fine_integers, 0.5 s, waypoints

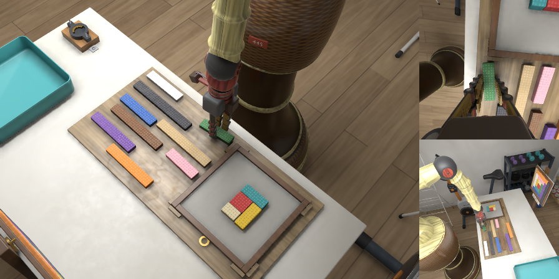R 470 -3 37, 0 0 -100, 98 -18 0, 28. Base. Camera 1104 232 1093, -48 -19 -86, -42 91 3
47031,-272,3727,24116,20126,37,2848,0,0,0

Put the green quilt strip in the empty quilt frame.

47741,250,7445,25266,18557,90,2083,1,6,0
